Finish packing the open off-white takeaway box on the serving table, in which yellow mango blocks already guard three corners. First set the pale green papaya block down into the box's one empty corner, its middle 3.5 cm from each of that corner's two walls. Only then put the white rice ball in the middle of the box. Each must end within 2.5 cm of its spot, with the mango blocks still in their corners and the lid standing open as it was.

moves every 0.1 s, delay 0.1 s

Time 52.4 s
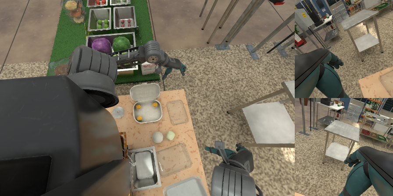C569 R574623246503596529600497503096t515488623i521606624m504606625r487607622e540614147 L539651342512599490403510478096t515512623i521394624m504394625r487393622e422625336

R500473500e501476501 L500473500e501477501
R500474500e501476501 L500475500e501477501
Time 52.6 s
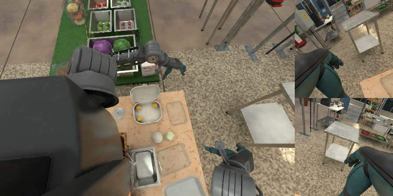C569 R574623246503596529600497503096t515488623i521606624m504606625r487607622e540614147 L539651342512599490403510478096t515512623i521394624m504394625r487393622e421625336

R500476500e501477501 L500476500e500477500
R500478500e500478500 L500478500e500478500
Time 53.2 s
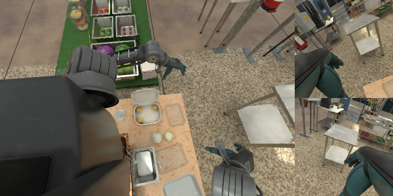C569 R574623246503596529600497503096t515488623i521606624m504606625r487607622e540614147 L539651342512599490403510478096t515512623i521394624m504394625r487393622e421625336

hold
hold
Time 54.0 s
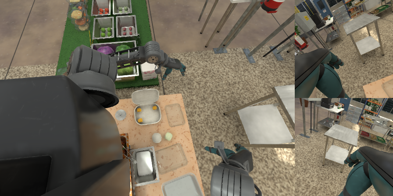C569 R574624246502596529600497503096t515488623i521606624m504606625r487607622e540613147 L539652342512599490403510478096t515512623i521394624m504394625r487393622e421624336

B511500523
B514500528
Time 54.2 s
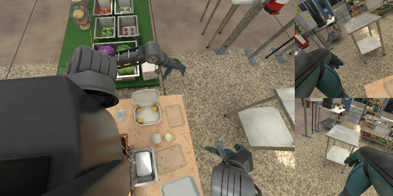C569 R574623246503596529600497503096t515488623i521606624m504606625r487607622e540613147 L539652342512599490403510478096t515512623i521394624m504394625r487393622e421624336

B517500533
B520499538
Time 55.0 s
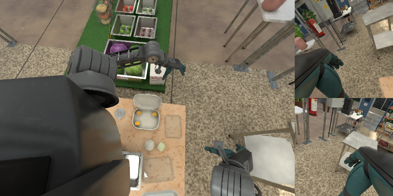C569 R574624246502596529600497503096t515488623i521606624m504606625r487607622e540613147 L539652343512599490403510478096t515512623i521394624m504394625r487393622e421624336

B547486569
B550482573
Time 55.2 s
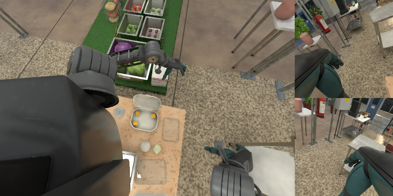C569 R574624246502596529600497503096t515488623i521606624m504606625r487607622e540613147 L539652343512599490403510478096t515512623i521394624m504394625r487393622e421624336

B553479576
B556475580
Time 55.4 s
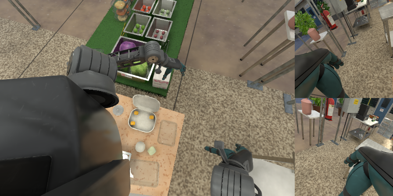C569 R574624246502596529600497503096t515488623i521606624m504606625r487607622e540613147 L539652343512599490403510478096t515512623i521394624m504394625r487393622e421624336

B558469582
R500500499 B560463585
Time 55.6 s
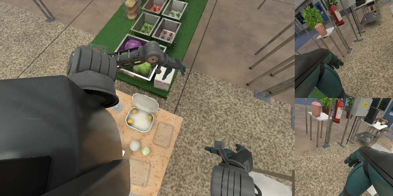C569 R574623246503596529600497503096t515488623i521606624m504606625r487607622e540613147 L539651343512599490403510478096t515512623i521394624m504394625r487393622e421624336

B561458587
B560454589
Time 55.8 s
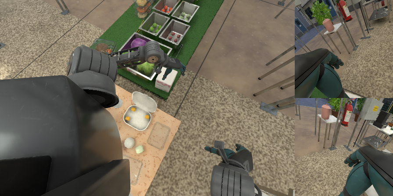C569 R574624246502596529600497503096t515488623i521606624m504606625r487607622e540613147 L539652343512599490403510478096t515512623i521394624m504394625r487393622e421624336

B559449590
B556443591
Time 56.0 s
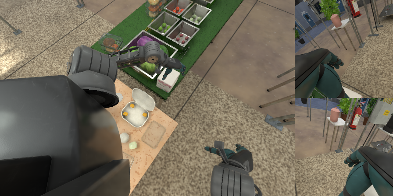C569 R574623246503596529600497503096t515488623i521606624m504606625r487607622e540613147 L539651343512599490403510478096t515512623i521394624m504394625r487393622e421624336

B553438591
B550435592
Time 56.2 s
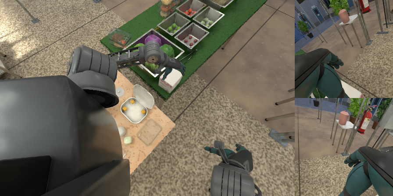C569 R574624247502596529600497503096t515488623i521606624m504606625r487607622e540613147 L539651343512599490403510478096t515512623i521394624m504394625r487393622e421624336

B547433592
B542430592
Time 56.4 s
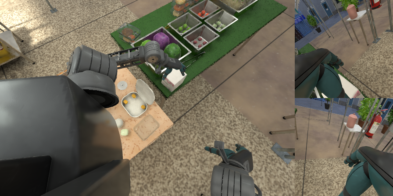C569 R574624246502596529600497503096t515488623i521606624m504606625r487607622e540613147 L539652342512599490403510478096t515512623i521394624m504394625r487393622e421624336

B536428591
L499501499 B530428590
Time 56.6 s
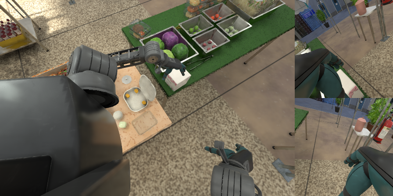C569 R574623246503596529600497503096t515488623i521606624m504606625r487607622e540613147 L539651343512599490403510478096t515512623i521394624m504394625r487393622e421624336

B525429589
B520430588
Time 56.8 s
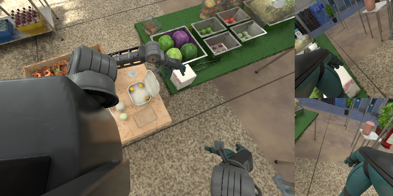C569 R574624246502596529600497503096t515488623i521606624m504606625r487607622e540613147 L539652342512599490403510478096t515512623i521394624m504394625r487393622e421624336

B514432586
B510435583
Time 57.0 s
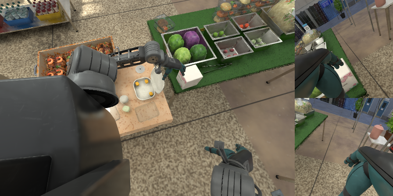C569 R574623246502596529600497503096t515488623i521606624m504606625r487607622e540613147 L539651343512599490403510478096t515512623i521394624m504394625r487393622e421624336

B506439580
B502443577
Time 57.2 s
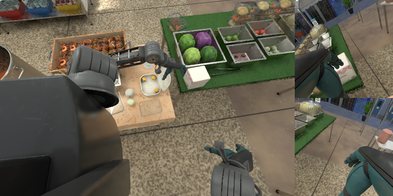C569 R574624246502596529600497503096t515488623i521606624m504606625r487607622e540613147 L539652342512599490403510478096t515512623i521394624m504394625r487393622e421624336

B498448574
B496452571
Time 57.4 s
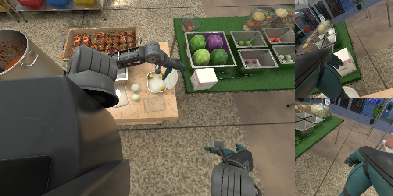C569 R574623246503596529600496503096t515488623i521606624m504606625r487607622e540613147 L539652342512599490403510478096t515512623i521394624m504394625r487393622e421624336

B495456567
B493461563
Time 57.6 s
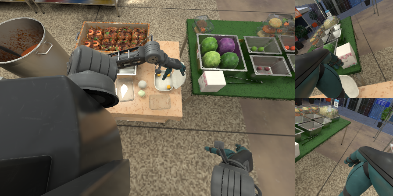C569 R574624246502596529600497503096t515488623i521606624m504606625r487607622e540613147 L539652342512599490403510478096t515512623i521394624m504394625r487393622e421624336

B492466559
B492470555
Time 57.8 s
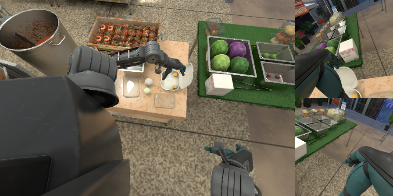C569 R574623246503596529600497503096t515488623i521606624m504606625r487607622e540613147 L539652342512599490403510478096t515512623i521394624m504394625r487393622e421624336

B492474550
B492478545
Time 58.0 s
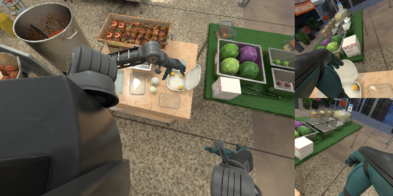C569 R574624246502596529600497503096t515488623i521606624m504606625r487607622e540613147 L539652343512599490403510478096t515512623i521394624m504394625r487393622e421624336

B493481540
B493484535
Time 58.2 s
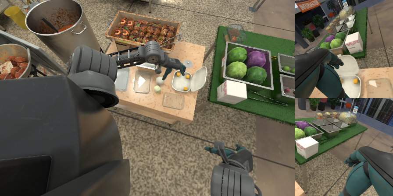C569 R574624246502596529600497503096t515488623i521606624m504606625r487607622e540613147 L539652342512599490403510478096t515512623i521394624m504394625r487393622e421624336

B494488529
B495490524
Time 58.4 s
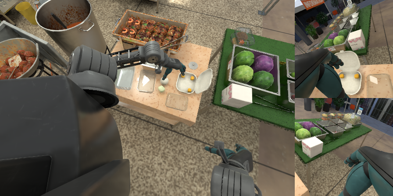C569 R574623246503596529600497503096t515488623i521606624m504606625r487607622e540613147 L539652343512599490403510478096t515512623i521394624m504394625r487393622e421624336

B496493518
B497495513
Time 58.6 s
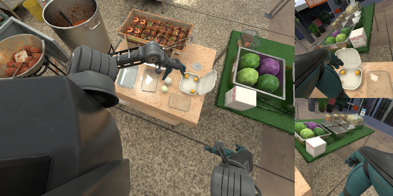C569 R574624246502596529600497503096t515488623i521606624m504606625r487607622e540613147 L539652343512599490403510478096t515512623i521394624m504394625r487393622e421624336

B499497507
hold
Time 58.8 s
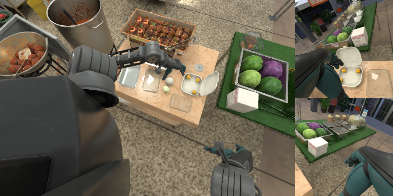C569 R574624246502596529600497503096t515488623i521606624m504606625r487607622e540613147 L539652342512599490403510478096t515512623i521394624m504394625r487393622e421624336

hold
hold
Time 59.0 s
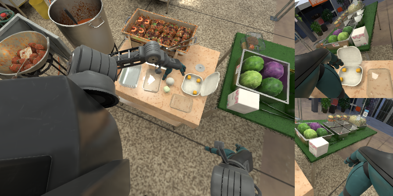C569 R574623246503596529600496503096t515488623i521606624m504606625r487607622e540613147 L539652342512599490403510478096t515512623i521394624m504394625r487393622e421624336

L499502502501503499500t500496501i500504501m500505500r500505500
L500505503501506498500t500489501i500512501m500512500r500512500
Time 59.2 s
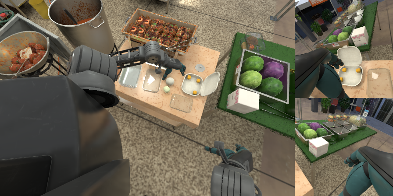C569 R574623246502596529600497503096t515488623i521606624m504606625r487607622e540613147 L539652343512599490403510478096t515512623i521394624m504394625r487393622e421624336

L499510504502512496500i500514501m500512500r500512500
L498515505504517495500t500489500i500511500m500511500r500511500
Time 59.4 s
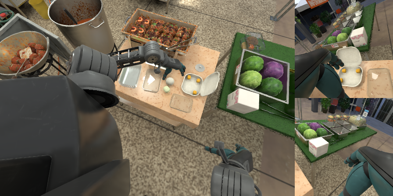C569 R574623246503596529600497503096t515488623i521606624m504606625r487607622e540613147 L539653343513599491402511481093t515507624i521400626m504399625r488399622e421623336

L498522506505523494500t500489501i500504501m500503500
L498528506507526493500t500496500i500502500m500504500
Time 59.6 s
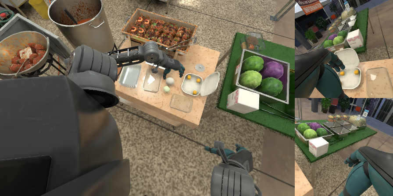C569 R574623246502596529600497503096t515488623i521606624m504606625r487607622e540613147 L539655344515598492401515493078t515500624i521409626m504407625r488406622e419620338

L498531506508528492500t500486500i500508500m500504500
L498533506510528492500t500501499i500501499m500502500e506488517
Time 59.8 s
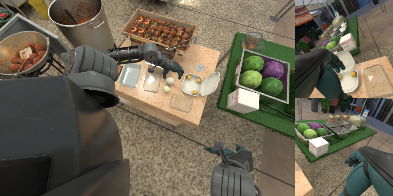C569 R574623246502596529600497503096t515488623i521606624m504606625r487607622e540613147 L539661345518598493402519511070t515494625i521410626m504408625r488409622e418616342

L498535506512528493500t500503500e511498512
L498537505513528493500
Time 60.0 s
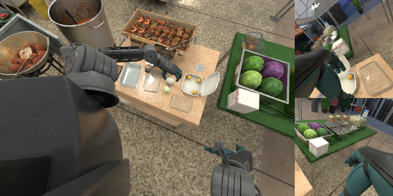C569 R574624246502596529600497503096t515488623i521606624m504606625r487607622e540613147 L538667346523597495408523531061t515489625i521415626m504411625r488410622e419613346

L498538505516527494500i500498500
L498539505518525494500
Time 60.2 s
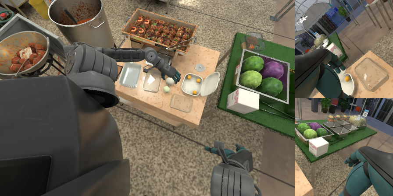C569 R574624246503596529600497503096t515488623i521606624m504606625r487607622e540613147 L538674348527596499417524550069t515495625i521411625m504411625r488410622e421614347

L498539504520522494500
L498538503521519494500
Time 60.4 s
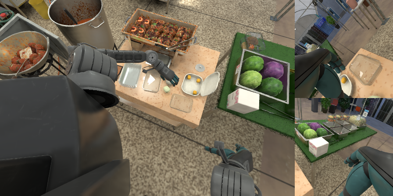C569 R574623246503596529600497503096t515488623i521606624m504606625r487607622e540613147 L538682349531595505428520566070t515496625i521411625m504411625r488410622e424616348

L498533502519515495500
L498526501516511496500
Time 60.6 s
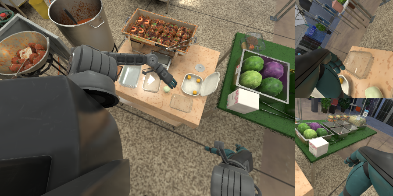C569 R574623246503596529600497503096t515488623i521606624m504606625r487607622e540613147 L538690350537592514439513578070t515496625i521410625m504411625r488410622e426618347

L499517501512508498500
L499511500508505499500
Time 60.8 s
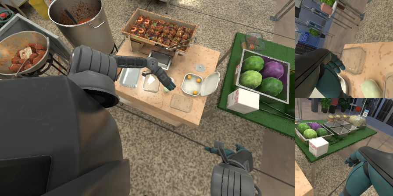C569 R574623246503596529600497503096t515488623i521606624m504606625r487607622e540613147 L538695350541589521446506584070t515496625i521410625m504411625r488410622e427619346

hold
hold
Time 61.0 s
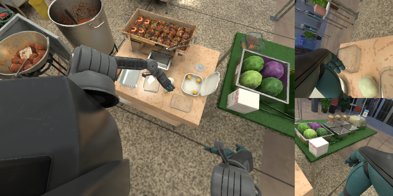C569 R574623246503596529600497503096t515488623i521606624m504606625r487607622e540613147 L538698351543587524449501586070t515496625i521410625m504411625r488410622e427620346

L500500500
hold
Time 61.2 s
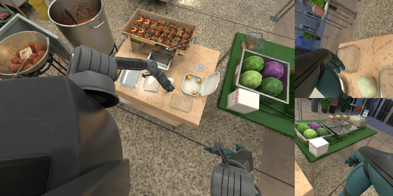C569 R574623246503596529600497503096t515488623i521606624m504606625r487607622e540613147 L538698351543587525450500586070t515496625i521410625m504411625r488410622e427620346

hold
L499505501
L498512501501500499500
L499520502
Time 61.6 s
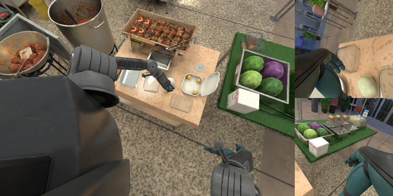C569 R574623246503596529600497503096t515488623i521606624m504606625r487607622e540613147 L537699351543587525450500586070t515496625i521410625m504411625r488410622e427620346

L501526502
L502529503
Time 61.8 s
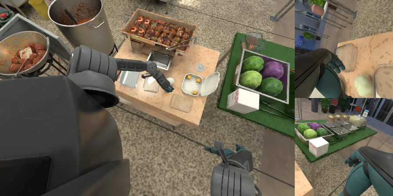C569 R574623246502596529600497503096t515488623i521606624m504606625r487607622e540613147 L537702351544586526450500586070t515496625i521410625m504411625r488410622e428622344

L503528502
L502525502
